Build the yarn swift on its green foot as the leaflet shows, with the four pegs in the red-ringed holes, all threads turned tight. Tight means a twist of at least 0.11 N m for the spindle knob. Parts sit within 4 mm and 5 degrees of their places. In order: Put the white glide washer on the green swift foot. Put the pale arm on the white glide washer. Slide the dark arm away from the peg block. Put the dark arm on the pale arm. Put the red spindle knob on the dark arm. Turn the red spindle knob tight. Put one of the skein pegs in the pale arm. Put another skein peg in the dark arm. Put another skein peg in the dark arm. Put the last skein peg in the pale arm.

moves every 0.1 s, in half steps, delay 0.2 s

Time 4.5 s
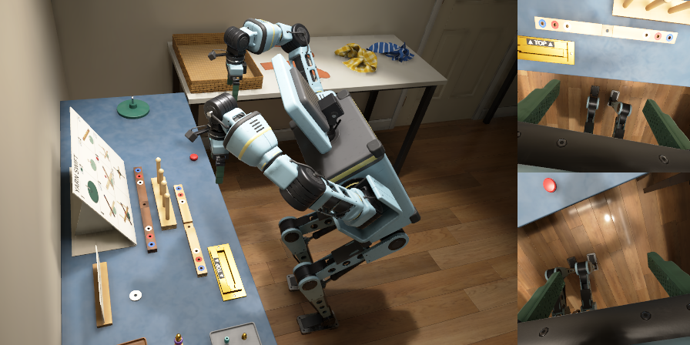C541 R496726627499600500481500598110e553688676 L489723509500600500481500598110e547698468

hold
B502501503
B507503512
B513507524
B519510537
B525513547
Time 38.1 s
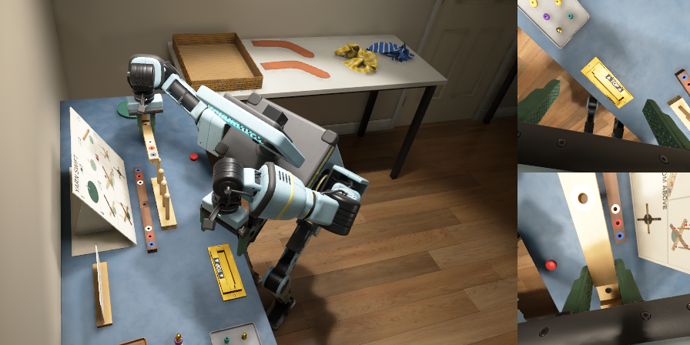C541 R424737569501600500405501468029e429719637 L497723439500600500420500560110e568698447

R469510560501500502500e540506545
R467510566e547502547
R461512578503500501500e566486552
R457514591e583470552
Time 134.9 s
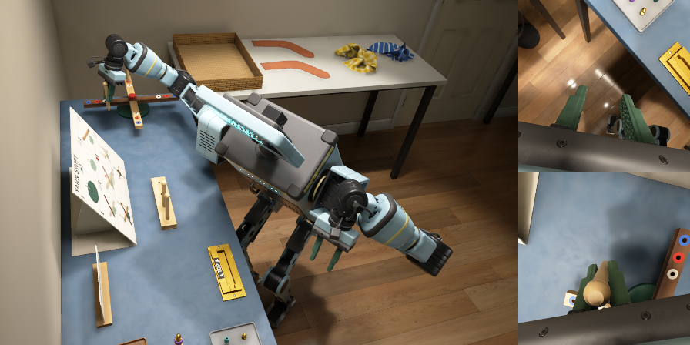C541 R372751632479596480434501575013e444744658 L566741439480594473421500561044e641732447

R438510580501542502500
R450510567501534502500e465498475
R462506548503524501500e471504474
R479502523503512501500e481502484
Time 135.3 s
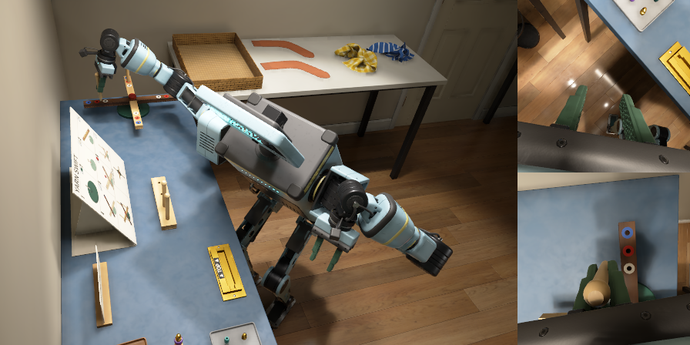C541 R359753651474596487461501592013e438742653 L566741439480594473421500561044e641732447

R491500505503504501500
hold
hold
hold
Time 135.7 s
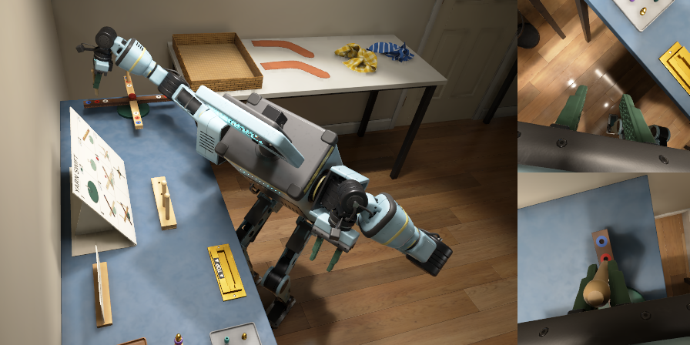C541 R356754656472596491469500595013e436742651 L566741439480594473421500561044e641732447

hold
R499500498
R499500498
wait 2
R497516499
R495528498
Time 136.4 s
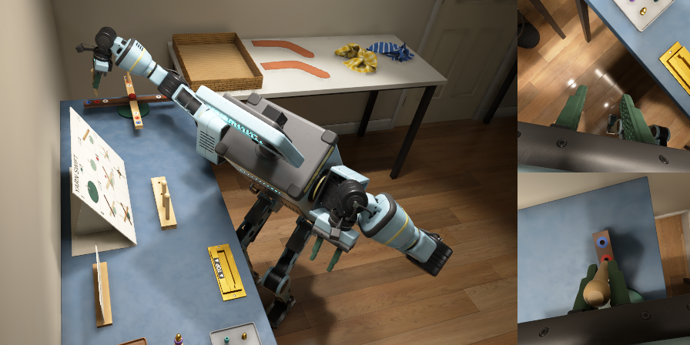C541 R355754655472596491468500595013e436742651 L566741439480594473421500561044e641732447

R496528500
R498524501
R500520500
R500518500
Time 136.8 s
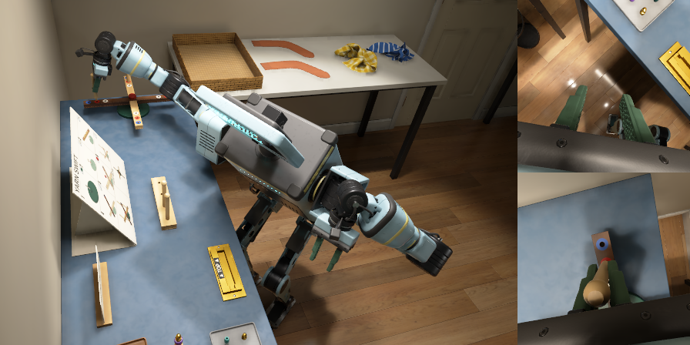C541 R355760655472596491468500595013e437744653 L566741439480594473421500561044e641732447

R500518500
R500516500
R500510500
hold
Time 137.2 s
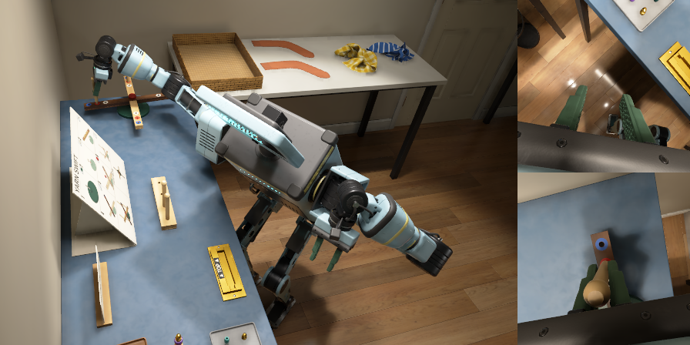C541 R355763655472596491468500595013e439745654 L566741439480594473421500561044e641732447

hold
hold
hold
hold
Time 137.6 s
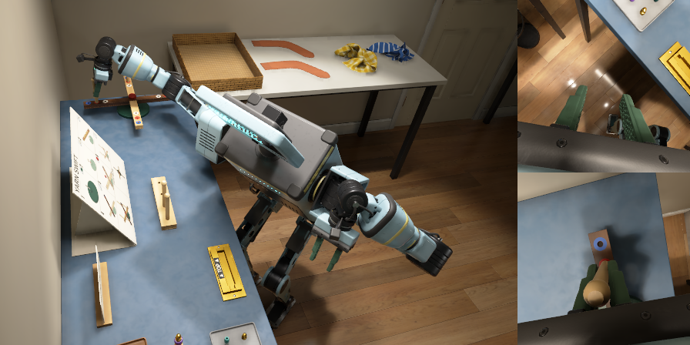C541 R355764655472596491468500595013e439746654 L566741439480594473421500561044e641732447

R500500500500500500527
hold
hold
hold
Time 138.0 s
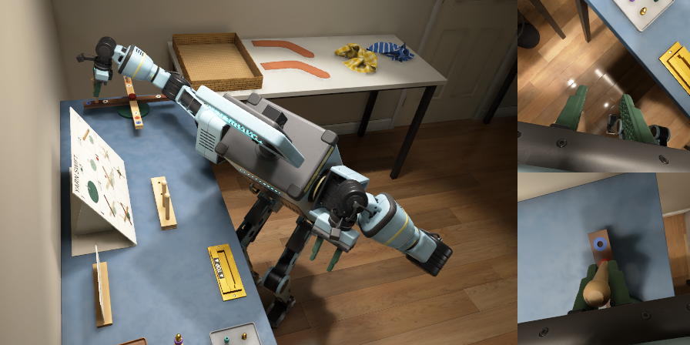C541 R355764655472596491468500595027e439746654 L566741439480594473421500561044e641732447

hold
hold
R504494500
R512482504
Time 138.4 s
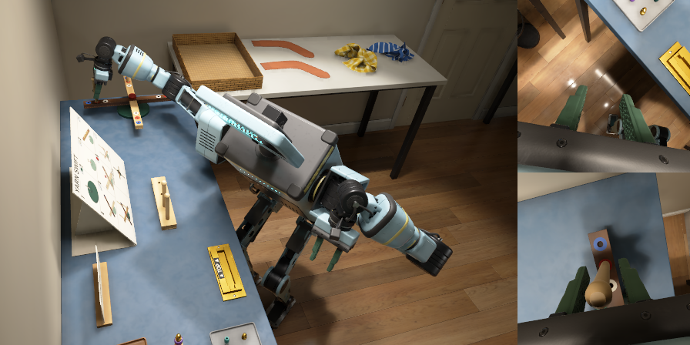C541 R355764655472596491468500595040e439746654 L566741439480594473421500561044e641732447

R524466508
R537448514
R553444504500494500500
R568452483500480500500e534500524
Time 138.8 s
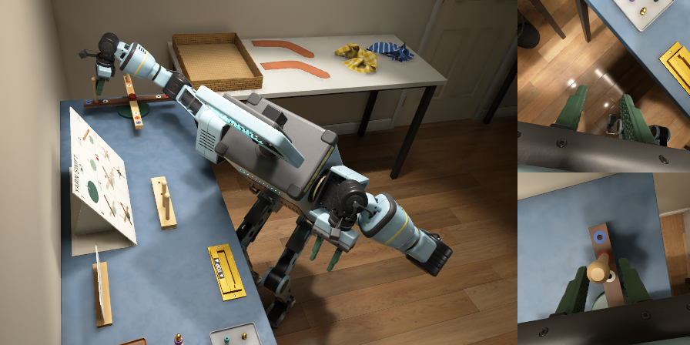C541 R360757657472596491468500595040e440745655 L566741439480594473421500561044e641732447

R577472459500466500500e546498532
R577494437499456498500e555502533
R573506422499452498500e553500529
R566506414499452498500e539502520
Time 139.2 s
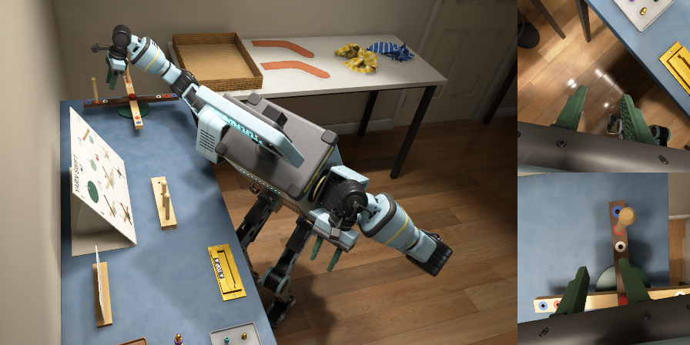C541 R375750649474595485448499585040e450745662 L566741439480594473421500561044e641732447

R560504408499454498500e521504509
R552502404499456496500e510494505
R549500401497458497500e500490500
R548498399497458499500
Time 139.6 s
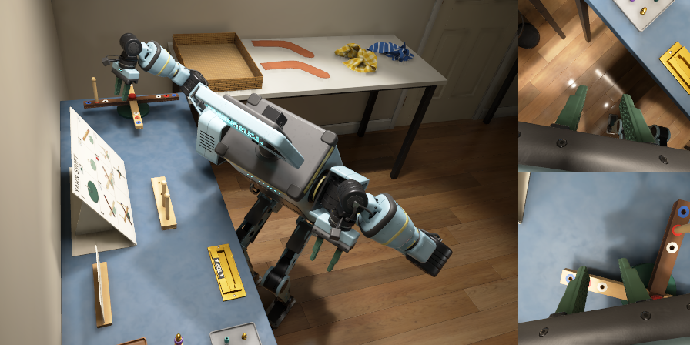C541 R388750630481596478422499563040e456745664 L566741439480594473421501561044e641732447

R549498401499458498500
R547498402499458498500
R547498402497458499500
R549498401497458497500
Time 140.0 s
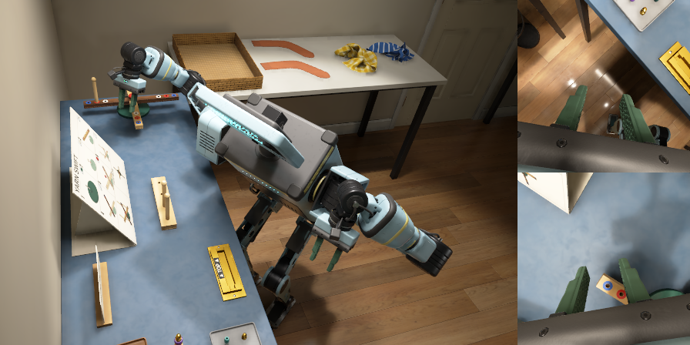C541 R399750608488596473407499537040e451745662 L566741439480594473421501561044e641732447

R549498401499458498500
R547500402499458498500
R548498404499458498500
R548498405499458498500
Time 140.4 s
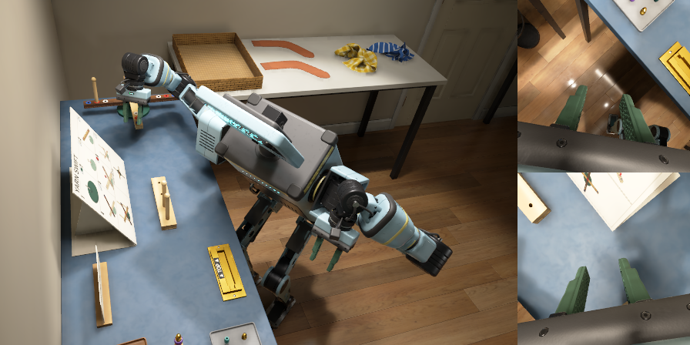C541 R409749587498596471400499506040e441745655 L566741439480594473421501561044e641732447

R548498405497460499500
R548498405497460499500
R546496406499460498500
R546498406499458498500
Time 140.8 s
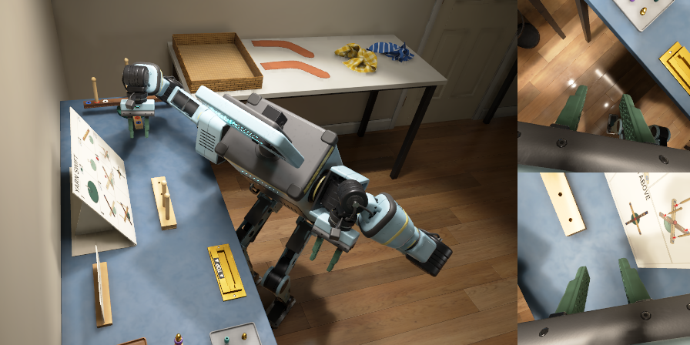C541 R420748567507596471403500475040e427743643 L566741439480594473421501561044e641732447

R546498406499458498500
R547498408498460501500e457478412
R548496410498462501500
R546496411499462498500
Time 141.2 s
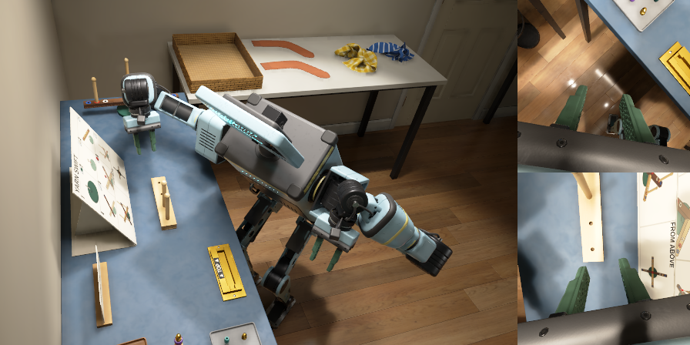C541 R430748546516596475415500447040e415739623 L565741439480594473421501561044e641732447

R539498422499466498500
R531498440498472501500
R518498463498482501500
R507500485
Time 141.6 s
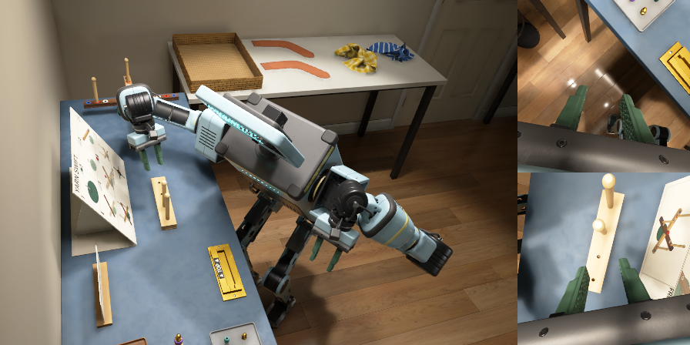C541 R438747529521596480432500427040e409735604 L565741439480594473421501561044e641732447

hold
hold
hold
hold
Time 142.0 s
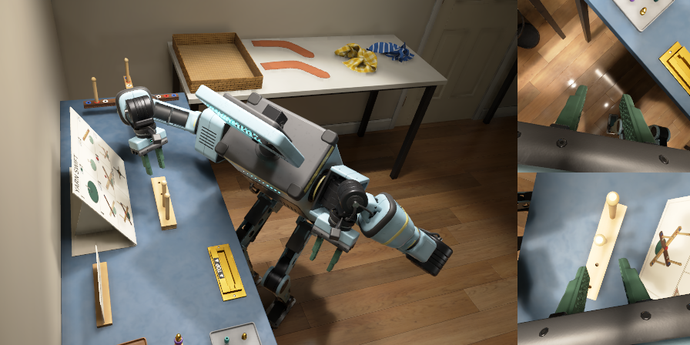C541 R439747527522596480434500425040e409734602 L566741439480594473421500561044e641732447

hold
R501500502
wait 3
R508516493
R516536486
R524558478
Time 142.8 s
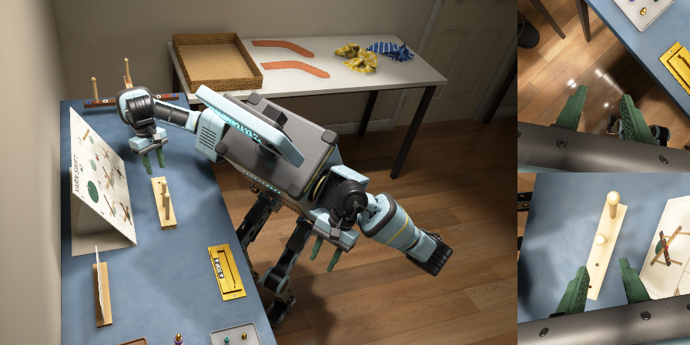C541 R440748527522596480434500425040e409735602 L566741439480594473421500561044e641732447

R528572477
R525576480
R517570487
R510554492
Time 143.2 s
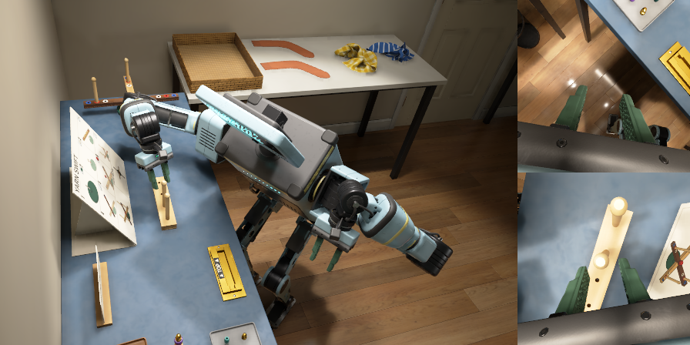C541 R445763522522596481434500425040e408738601 L566741439480594473421500561044e641732447

R505538496
R501520497
R502508499
hold
